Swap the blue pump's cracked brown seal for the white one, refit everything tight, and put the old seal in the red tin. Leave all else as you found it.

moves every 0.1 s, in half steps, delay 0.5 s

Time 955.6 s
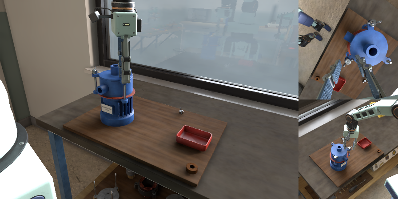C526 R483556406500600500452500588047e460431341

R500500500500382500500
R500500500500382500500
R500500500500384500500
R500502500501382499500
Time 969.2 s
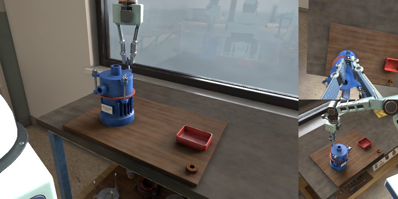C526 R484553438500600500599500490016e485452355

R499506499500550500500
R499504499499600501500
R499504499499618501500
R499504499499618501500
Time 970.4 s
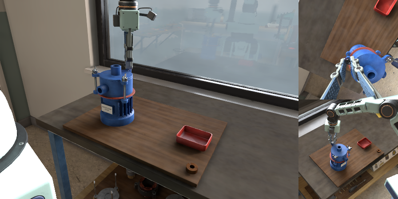C526 R484556438501600500499500400016e475450358

R500498500500618500500
R500498500500618500500
R500498500500620500500
R500498500500618500500
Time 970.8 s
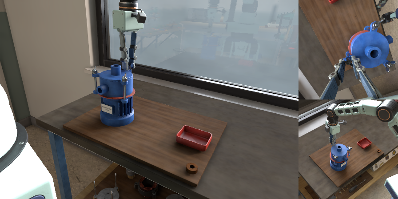C526 R484556438500600500420500439023e467449360

R500500500499618501500
R500500500499618501500
R499500499500618500500
R499498499500618500500
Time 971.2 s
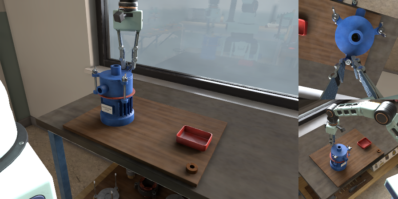C526 R484556438500600500406500535023e461449361

R500498500500618500500
R500500500500618500500e465512510
R500500500500618500500
R500500500500620500500
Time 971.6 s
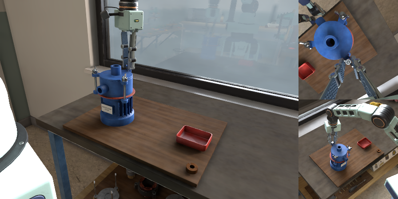C526 R484556438500600500458500591023e455450363

R500500500500620500500
R500500500500618500500
R500500500499616501500
R500500500499602501500
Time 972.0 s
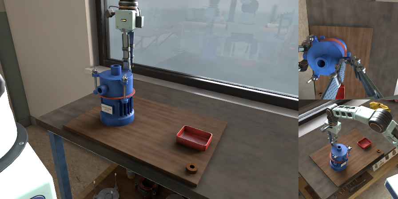C526 R484556438500600500545500589023e448452365

R500500500499518499500
R500500500500430497524
R500498500501390499500e518486493
R501498499500380500500
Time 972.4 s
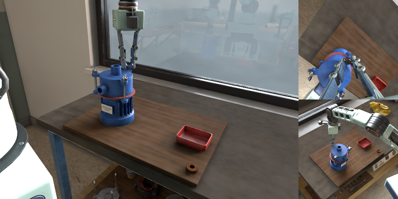C526 R484556438500600500598500520023e443455367

R499500499500382500500
R501500501500382500500
R500500500500382500500
R500500500500382500500
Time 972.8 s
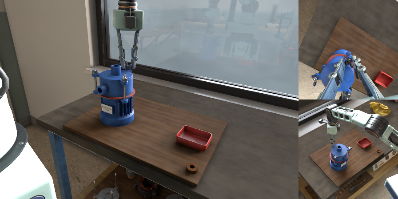C526 R484555438500600500583500557041e444454366

R500500500500380500500
R500500500500382500500
R500500500500380500500
R500500500500382500500
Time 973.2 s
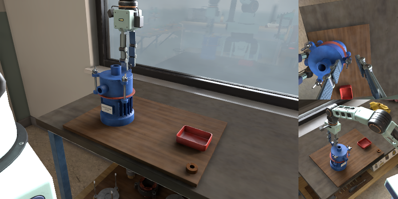C526 R484556438500600500519500598047e450451364

R500500500500382500500
R500500500500384500500e523498494
R500500500500382500500
R500500500500380500500
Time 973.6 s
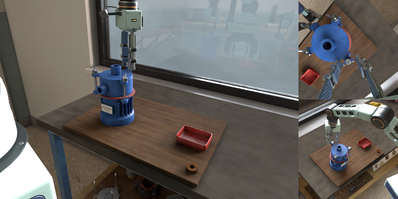C526 R484556438500600500426500567047e457450362

R500500500500382500500
R500500500500380500500
R500502500500380500500
R500500500500382500500
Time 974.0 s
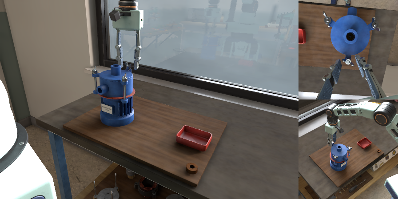C526 R484556438500600500400500496047e463449361

R500500500500384500500
R500500500500382500500
R500500500500382500500
R500500500500384500500
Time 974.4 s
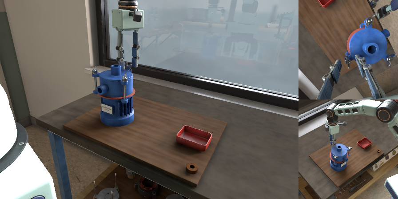C526 R484556438500600500451500413047e470449359

R500500500500382500500
R500500500500384500500
R500500500500382500500e524506493
R501500499500392500476
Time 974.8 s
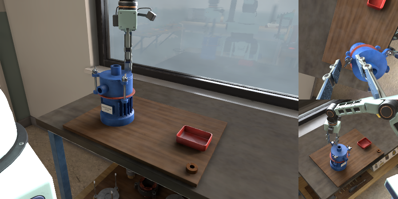C526 R484556438500600500526499404047e477451358

R500502500500434500500
R500502500500476500500
hold
hold
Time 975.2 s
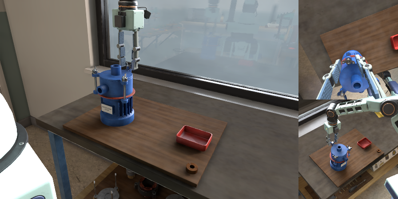C526 R484556438500600500592500461047e483453357

hold
hold
hold
hold
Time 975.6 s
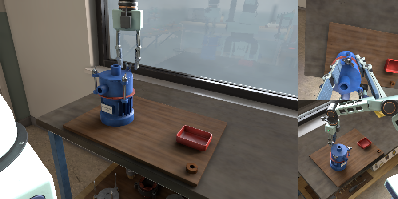C526 R484556438500600500600500490046e485453356

R500500500500550500500
R500500500501600501500
R500500500500616500500
R500500500500620500500
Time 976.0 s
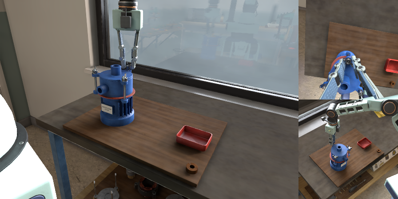C526 R484556438500600500599500490023e485453356

R500500500500620500500
R500500500500618500500
R500500500500620500500
R500500500500618500500
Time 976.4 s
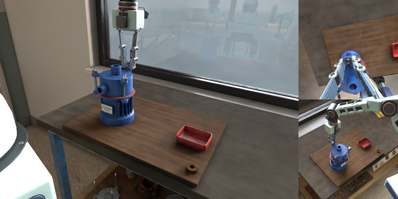C526 R484556438500600500569500428024e481452357

R500500500500618500500
R500500500499618501500
R500500500499618501500
R500500500500620500500e462498508
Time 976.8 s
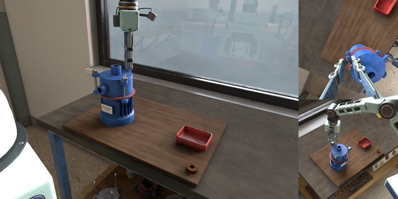C526 R484556438500600500497500400024e474450358

R500500500500620500500
R500500500500618500500
R500500500500620500500
R499500499500620500500
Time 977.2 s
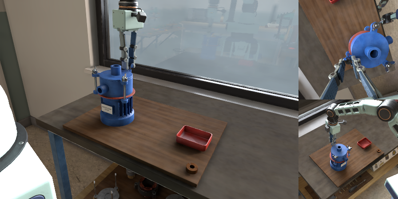C526 R484556438499600500421499439024e469449360

R499500499499618501500
R500500500499616501500
R500500500500618500500
R500500500500620500500
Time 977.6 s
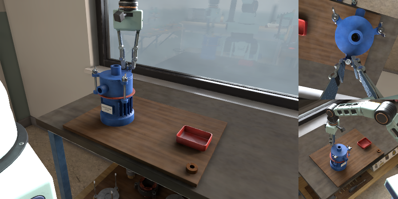C526 R484556438500600500403500524024e461449361

R500500500500616500500
R500500500500618500500e465512510
R500500500500620500500
R500500500499618501500
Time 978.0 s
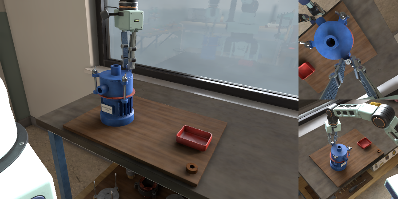C526 R484556438500600500459500591024e455450363

R500500500499620501500
R500500500499618499500
R500500500499620499500
R500502500500600500500
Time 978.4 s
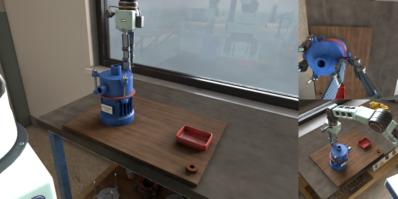C526 R484556438500600500545500589024e448452365

R500502500500516500500
R499500499501430499524
R500500500501390499500e518486493
R501500499500382500500
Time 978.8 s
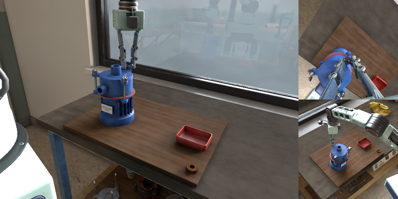C526 R484556438500600500598500519024e443456367

R500500500500382500500
R501498501500382500500
R500500500500382500500
R500500500500380500500
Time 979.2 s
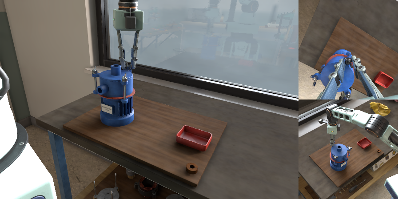C526 R484556438500600500588500547032e444454366

R500500500501380499500
R500500500501380499500
R499500499500382500500
R500500500500384500500
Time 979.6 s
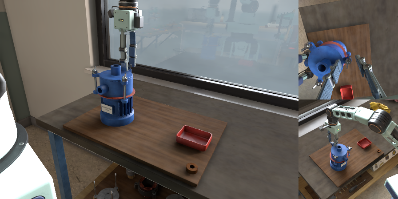C526 R484556438500600500519500598048e451452364

R500500500500384500500e523496494
R500500500500384500500
R500500500499382499500
R501500499499380499500
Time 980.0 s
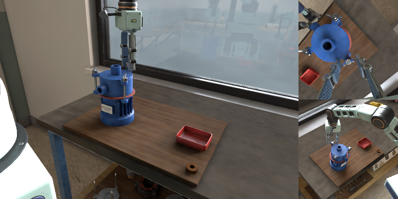C526 R484556438500600500434500575048e457450362

R500500500500382500500
R500500500500382500500
R500500500500382500500
R500502500500382500500
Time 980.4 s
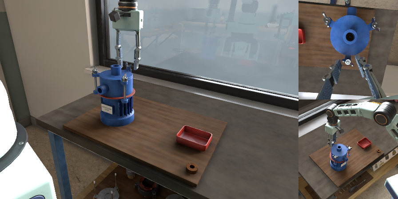C526 R484556438500600500400500496048e463449361

R500500500500380500500
R500500500500382500500
R500500500500380500500
R500500500500382500500
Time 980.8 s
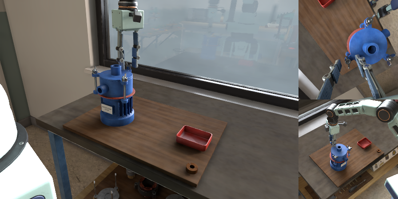C526 R484556438500600500440500420048e470449359

R500500500500384500500
R500500500500382500500e523508494
R500500500500384500500
R500500500500392500476
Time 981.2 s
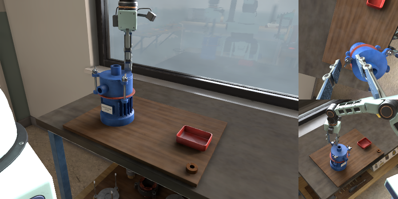C526 R484556438500600500527500404048e477451358

R500500500500430500500
hold
hold
hold
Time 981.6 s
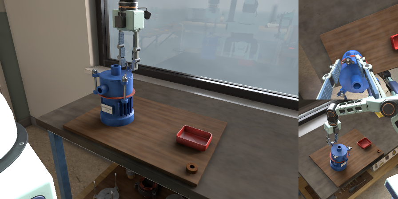C526 R484556438500600500591500459048e482453357

hold
hold
hold
R500500500500546500500
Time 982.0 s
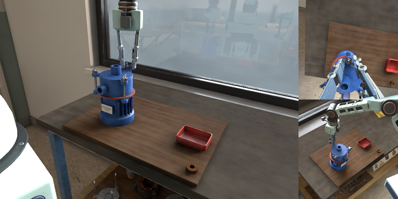C526 R484556438500600500599500489024e485454356

R500500500500594500500
R499500499500612500500
R500502500500612500500
R500502500500612500500
R500500500500612500500
R500500500500612500500
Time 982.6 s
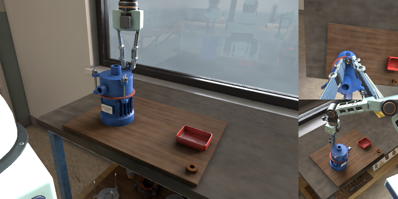C526 R484556438500600500594500466024e482453357

R500500500500610500500
R500500500500612500500
R500500500500614500500
R500500500500614500500
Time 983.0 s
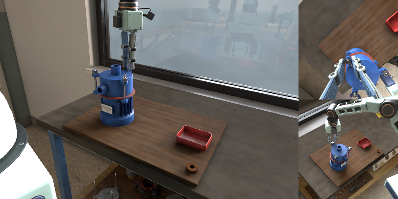C526 R484556438500600500535500406024e476451358

R500500500500612500500
R500500500499612501500e466500509
R500500500499612501500
R499500499500612500500
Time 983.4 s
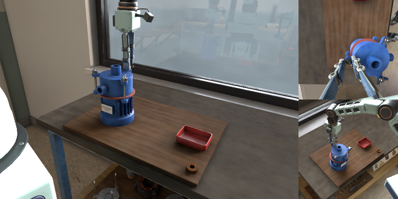C526 R484556438500600500444500417024e470449359

R499500499500612500500
R499500499500612500500
R499500499499610501500
R499500499499612501500
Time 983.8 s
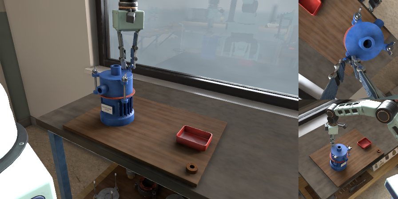C526 R484556438500600500403500478024e464449361

R500500500500612500485
R500500500500614500500
R500500500500612500500
R500500500499612501500
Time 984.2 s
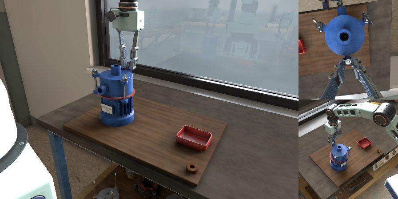C526 R484556438500600500419500558024e458449362

R500500500499614501500e466514512
R500500500499612499500
R499500499499612499500
R499500499500610500500
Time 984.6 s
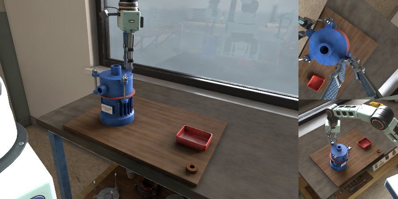C526 R484556438500600500500500600017e452451364

R499500499500614500500
R499500499500612500500
R499500499499608501500
R499500499499580501500
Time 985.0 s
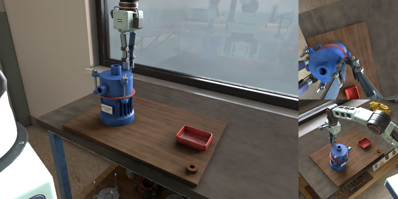C526 R484556438500600500568500573016e445454366

R499500499499552501500
R499500499500540500500
R499500499500538500500
R500502497499540501500e463536515
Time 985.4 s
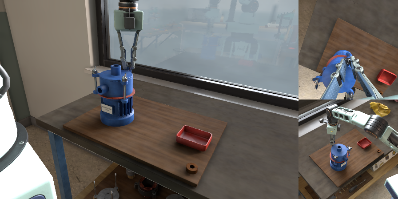C526 R484556438500600500600500497016e440457367

R500502497499538501500e435572526
R499500499499524499500e448560519
hold
hold
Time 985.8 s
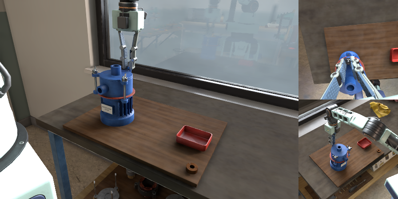C526 R484556438500600500591500459016e438458368

hold
R499500499500504500518
hold
hold
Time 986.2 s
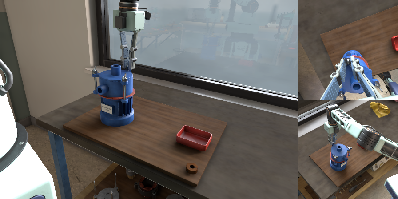C526 R484556438500600500581500441016e429468372

hold
hold
hold
R500486500
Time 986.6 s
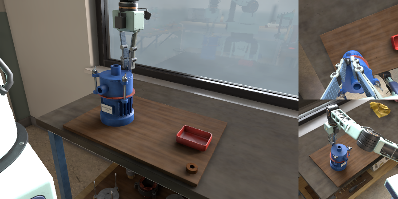C526 R484556438500600500580500440021e429468372

R501458499e497494497
R507428487e496480490
R519410469500498500500
R537418442500496500500
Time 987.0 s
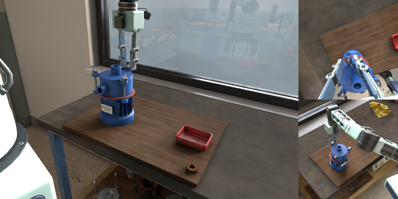C526 R484556438500600500580500440034e429468372

R554454413
R562496399497496500500
R567524395497496500500e507472482
R564540397497496500500e510484490
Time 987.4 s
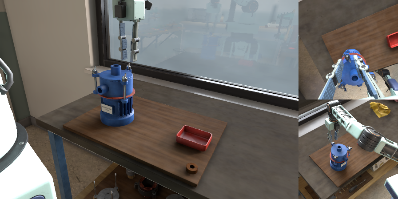C526 R486542435500600500580500440035e428462369

R562550399499496499500e518488496
R561554400499496499516e525490500
R558556403499496499500e534494502
R562558402499496499500e544498507
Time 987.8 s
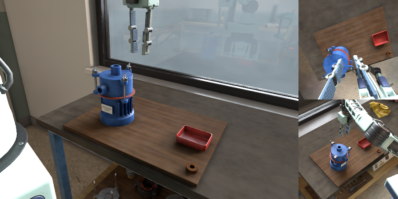C526 R498539414500600500582500442035e429452362

R561556403499496499500e551500508
R560558405500496500500e558504509
R558562403500496500500
R555572409499496499500
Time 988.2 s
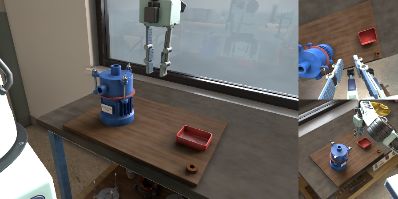C526 R513552389500600500584500445049e435450362

R550586420
R537598439499498499500
R525606460e565554525
R514592477e547554523
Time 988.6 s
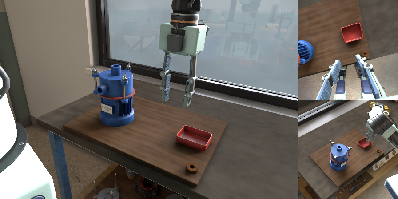C526 R525564370499600501585501448051e449450363

R504568490e528540517
R500536500
hold
R500500500
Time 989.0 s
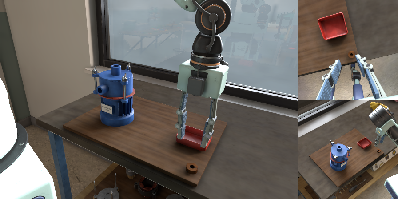C526 R533584357499600500586501449051e466459367

hold
R500500500
R500506500
R500518500
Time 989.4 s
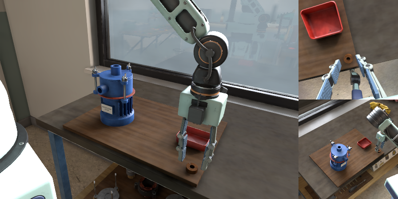C526 R534594355500600500586500449051e470465370

R501526499
R500524500
R500514500500500500468
R499506499
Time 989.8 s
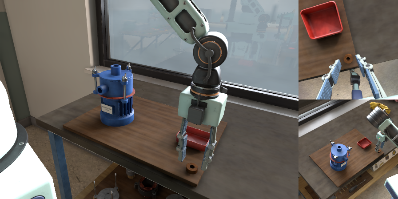C526 R534595355500600500586500449050e470465370

hold
hold
hold
hold
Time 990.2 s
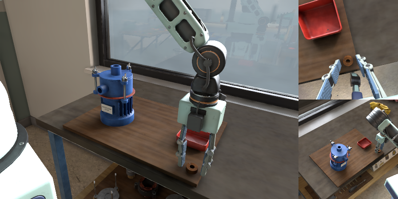C526 R534599355500600500586500449049e472468371

hold
R501480504
R503460511
R507450535
